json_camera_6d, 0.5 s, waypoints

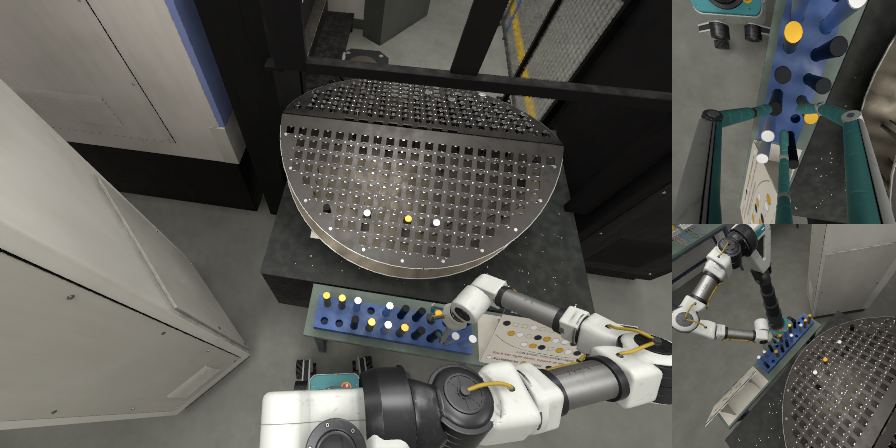R 369 359 1138, 1 48 88, 42 -80 43, 43, tips 0 -28 199, 24 14 199, -24 14 200. Base. Camera 1367, -1 -48 -88
{"arm": {"position": [0.369, 0.359, 1.138], "rotation": [-0.908, -0.362, 0.211, 0.418, -0.802, 0.427], "gripper": 0.043, "thumb": [0.000, -0.028, 0.199], "index": [0.024, 0.014, 0.199], "middle": [-0.024, 0.014, 0.200]}, "base": [0.000, 0.000, 0.000]}

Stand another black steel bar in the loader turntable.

{"arm": {"position": [0.368, 0.378, 1.141], "rotation": [-0.910, -0.359, 0.210, 0.415, -0.798, 0.436], "gripper": 0.043, "thumb": [0.000, -0.028, 0.199], "index": [0.025, 0.014, 0.199], "middle": [-0.024, 0.013, 0.199]}, "base": [0.000, 0.000, 0.000]}
